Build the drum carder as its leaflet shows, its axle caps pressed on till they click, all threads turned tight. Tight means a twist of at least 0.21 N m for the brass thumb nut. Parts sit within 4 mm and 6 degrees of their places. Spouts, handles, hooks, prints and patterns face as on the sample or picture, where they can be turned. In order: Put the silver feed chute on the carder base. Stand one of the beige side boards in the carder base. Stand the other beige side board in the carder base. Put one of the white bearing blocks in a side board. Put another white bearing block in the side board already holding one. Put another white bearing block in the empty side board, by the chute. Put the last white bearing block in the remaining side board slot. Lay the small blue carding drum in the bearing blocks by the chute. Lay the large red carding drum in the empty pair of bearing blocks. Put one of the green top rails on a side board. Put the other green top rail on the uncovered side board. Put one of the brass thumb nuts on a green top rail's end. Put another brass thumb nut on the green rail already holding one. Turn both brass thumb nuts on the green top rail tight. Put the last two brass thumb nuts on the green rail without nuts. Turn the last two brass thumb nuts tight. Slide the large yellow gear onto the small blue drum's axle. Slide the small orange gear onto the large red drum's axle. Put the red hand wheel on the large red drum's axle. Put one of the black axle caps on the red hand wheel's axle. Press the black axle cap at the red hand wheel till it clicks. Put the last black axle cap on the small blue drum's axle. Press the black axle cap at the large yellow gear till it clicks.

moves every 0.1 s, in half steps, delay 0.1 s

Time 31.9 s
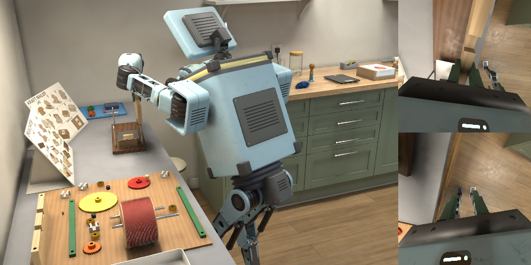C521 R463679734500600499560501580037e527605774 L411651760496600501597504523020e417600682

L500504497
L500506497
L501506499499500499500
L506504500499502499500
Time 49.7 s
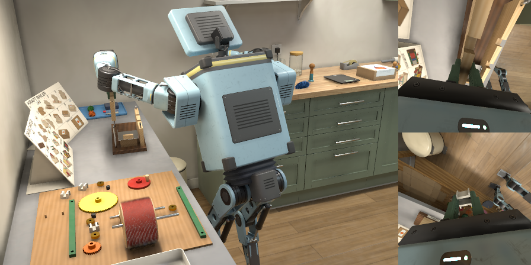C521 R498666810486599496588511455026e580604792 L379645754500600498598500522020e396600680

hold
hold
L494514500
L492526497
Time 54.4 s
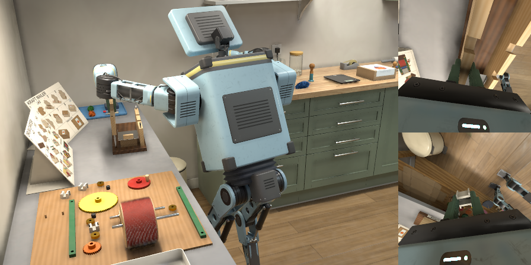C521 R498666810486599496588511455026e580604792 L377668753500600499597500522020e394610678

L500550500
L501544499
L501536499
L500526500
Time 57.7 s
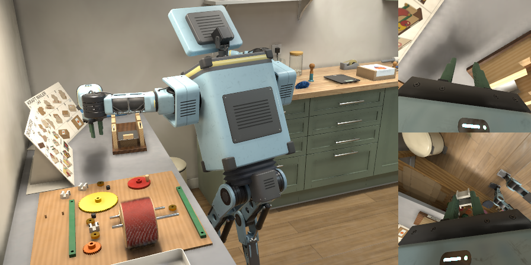C521 R498666810486599497588511455026e580604792 L367679707500600500558500581039e390616635

L501500501500500500500
B500500503
B502499511
B504498523
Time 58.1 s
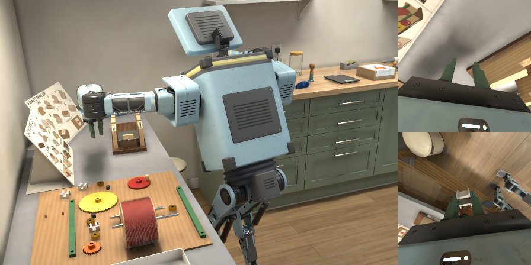C521 R496666809486599496589511456026e579604793 L367679706500600500557500582039e391616633

B506497536
B508496548
B510495557
B512495565
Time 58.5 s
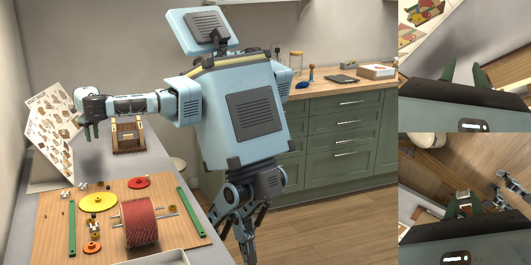C521 R477666807486599494594511468026e561604801 L363679686500600500546500589039e396616618

B513495571
B513494576
L499500499 B514494578
B514494577
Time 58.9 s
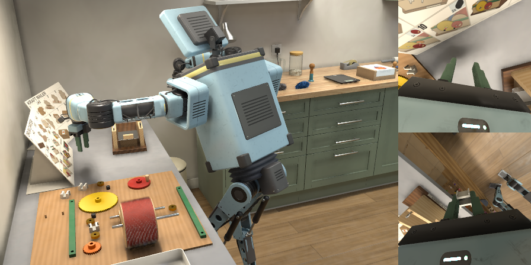C521 R451666798488599492599511487026e530604810 L362679659500600500528500596039e410616595

B513494575
B512495571
B511495565
B510496557
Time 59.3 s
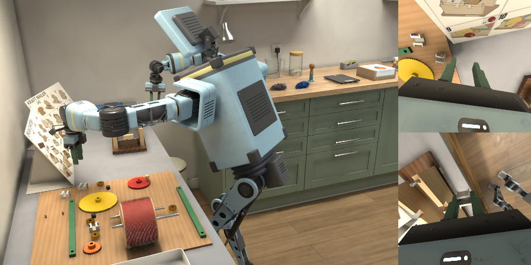C521 R423666783490599489599511509026e499604812 L367679627500600500506500600039e428616576

B509496548
B507497536
B504498524
B502499512
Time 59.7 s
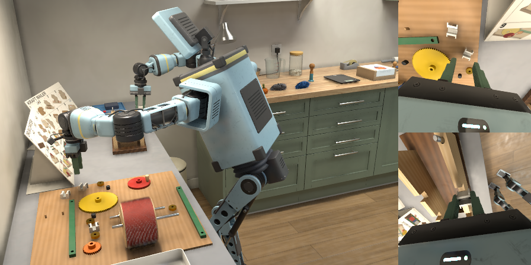C521 R408666770491599488597511522026e482604810 L374679608500600500493500600039e438616567

hold
hold
hold
hold
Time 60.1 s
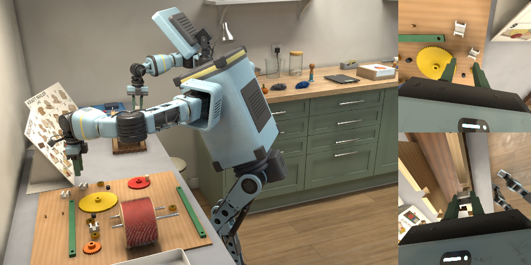C521 R407666770491599488597511523026e482604810 L374679607500600500492500600039e439616567

L473508484
L446520469
L435538463
L439552467
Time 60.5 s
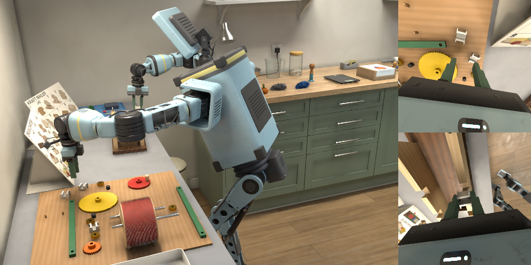C521 R407666770491599488597511523026e482604810 L367682603501600500492500600039e434617571

L461552477
L482542487
L494526494
L497512500
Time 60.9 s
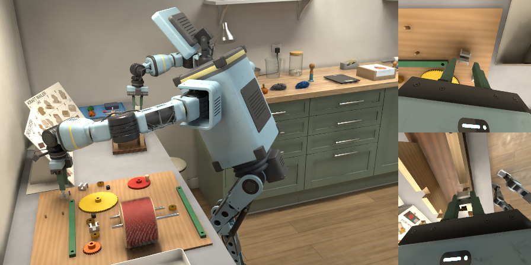C521 R407666770491599488597511523026e482604810 L360692598501600500492500600039e430620575

hold
hold
hold
L501512501
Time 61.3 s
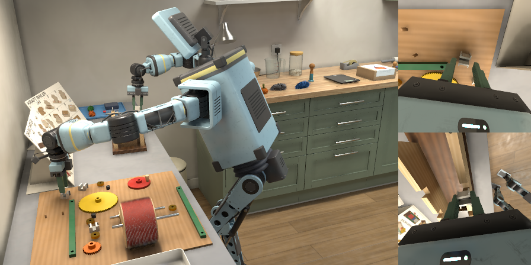C521 R407666770491599488597511523026e482604810 L359693599500600500492500600039e430620575

L501522501
L500528500
L500526500
L500526500
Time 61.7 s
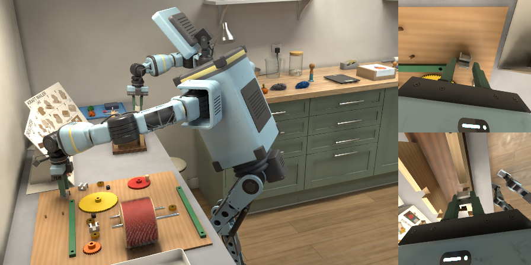C521 R407666770491599488597511523026e482604810 L359697599500600500492501600039e430621575

L500524500501500501500
L500514500
L500504500
hold
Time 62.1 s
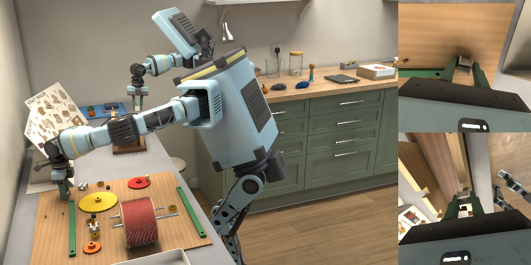C521 R407666770491599488597511523026e482604810 L360701599500600500492500600039e430623576

hold
hold
hold
L499500501
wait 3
L500500500500500500461
hold
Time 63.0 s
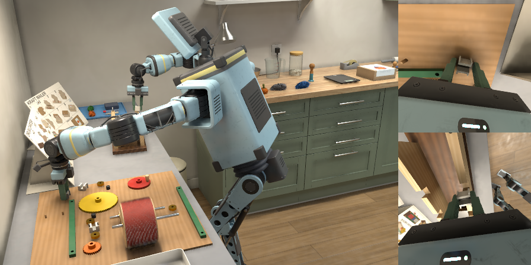C521 R407666770491599488597511523026e482604810 L359701599500600500492500600038e429623576

hold
hold
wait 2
R500504503 L500492500
R499514507 L500478500
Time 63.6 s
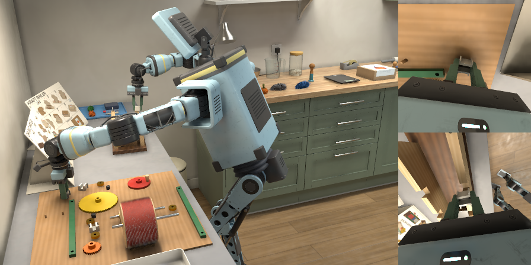C521 R407667770491599488597511523026e482604810 L359701599500600500492500600026e429622576

R497520508 L500462500500504500500
R499520504 L500448500500508500500
R500516500 L503432509501514499500
R500510500 L510416521503522497500e507468493
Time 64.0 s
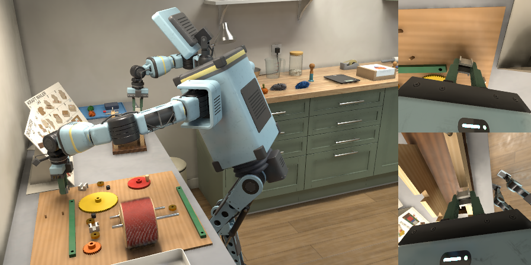C521 R407671771491599488597511523026e482606810 L359690600500600501498499600026e431619574

L517422545503526497500
L526444575501526499500
R500502500 L533470594501526499500
L535482601504526499500
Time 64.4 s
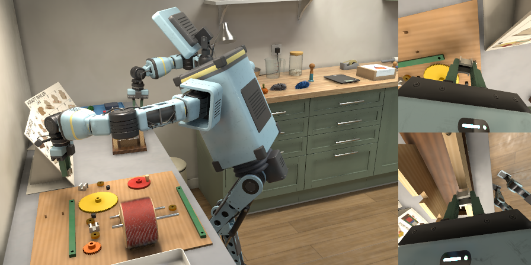C521 R407671771491599488597511523026e481606810 L364678611501600502515498599026e431615574

L536486602504526499500
L536488602504526499500
L536488602504526499500
L536490602504526499500e474488534
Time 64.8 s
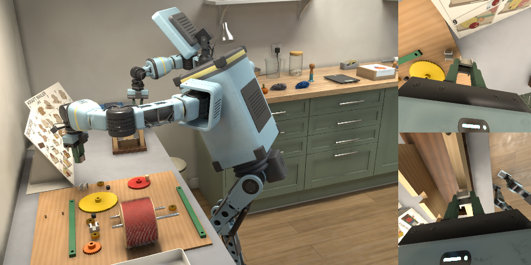C521 R407671771491599488597511523026e481606810 L372674636502600505536495593026e426614580

L536490602506526500500e471486539
L536490602506526500500
L536490602503526500500
L536490602504526501500
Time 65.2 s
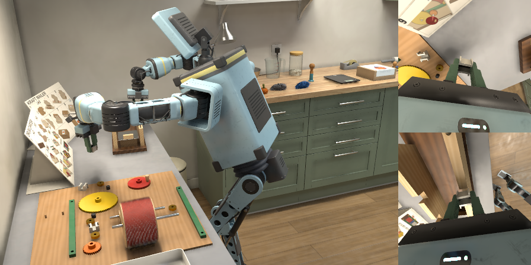C521 R407671771491599488597511523026e481606810 L380672658504600507553492584026e419612589

L536490602504526501500
L536490602506526500500e470488566
L536488602506526500500
L535488601504524501500
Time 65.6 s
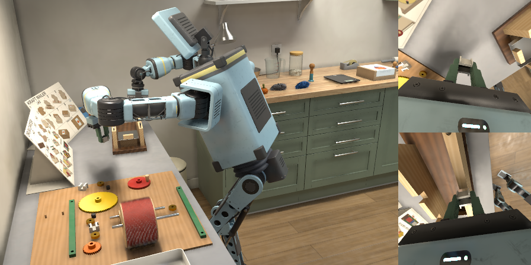C521 R407671771491599488597511523026e481606810 L387670677505599509567490574026e413610603

L536490602504524501500
L536490602504526501500
L536490602504526501500
L535490601504526501500
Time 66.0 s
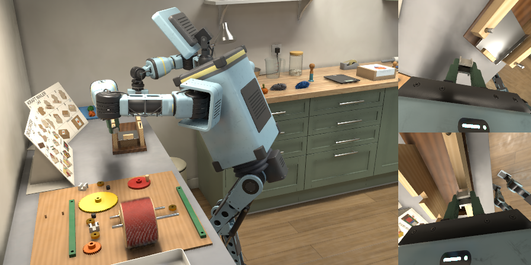C521 R407671771491599488597511523026e481606810 L396668702506599511581489557026e409610620

L532492589504522501500e495492575
L525492571504518501500
L515494544504512501500
L507498518
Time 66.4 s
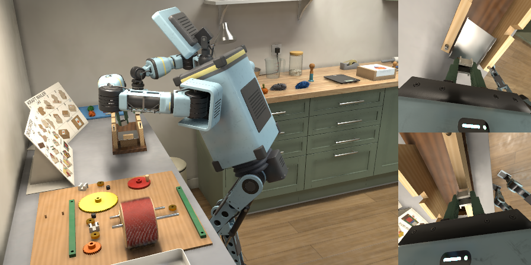C521 R407671771491599488597511523026e481606810 L401666717506599513588488545026e408609634

hold
hold
hold
R501502501
R501506501
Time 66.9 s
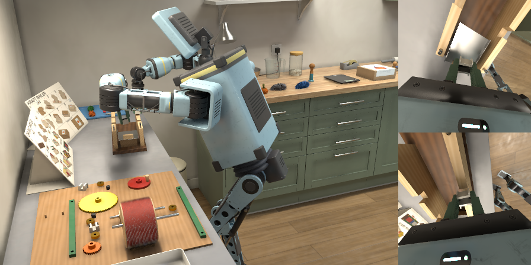C521 R407671771491599488597511523026e482606810 L401666718506599513589488545026e408609634

R500508500
R500508500
R500506500
R500504500
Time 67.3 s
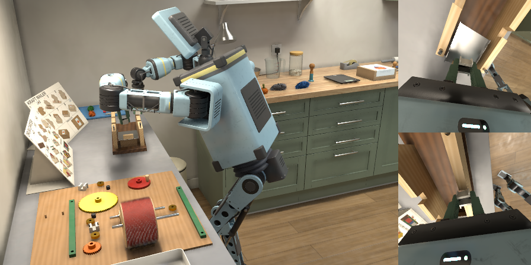C521 R407673771491599488597511523026e481607810 L401666718506599513588488545026e408609634

R499502501
R496502501
R496502501
R497500503
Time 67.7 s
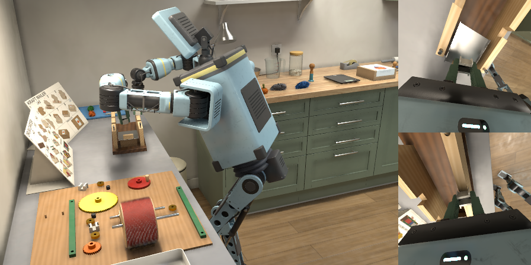C521 R407673771491599488597511523026e481607810 L401666718506599513588488545026e408609634

R499502501
R500504500504500499500
R501508499509500494500
R501508499511502492500
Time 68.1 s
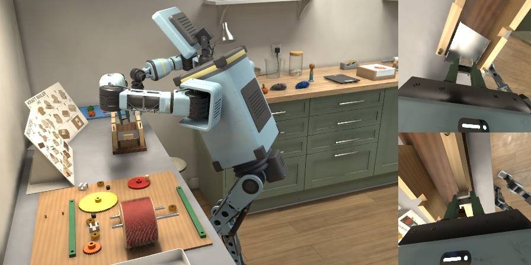C521 R407674771492599490597510523026e480607809 L401666718506599513588488545026e408609634

R500506500509502494500
hold
R500500500
hold
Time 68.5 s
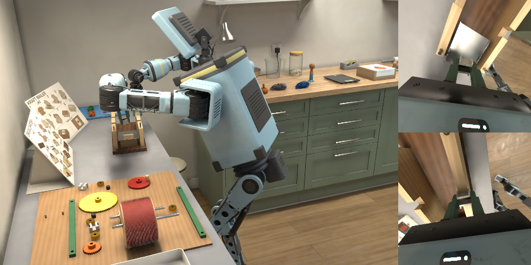C521 R407675771496600495597505522026e478607807 L401666718506599513588488545026e408609634

R500502500501500499500
R501508499504500496500
R501516499509500492500
R501520499
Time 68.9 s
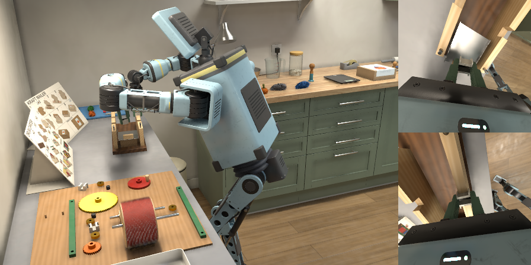C521 R407677771500600499597501523026e476607805 L401666718506599513588488545026e408609634

R500520500
R500512500
hold
hold
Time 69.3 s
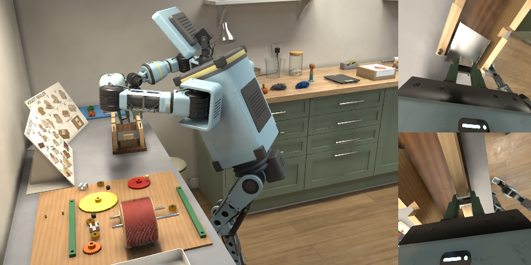C521 R407679771500600499597501523026e476608805 L401666718506599513588488545026e408609634

R501502499500500500512
hold
hold
L500500500
R499496501
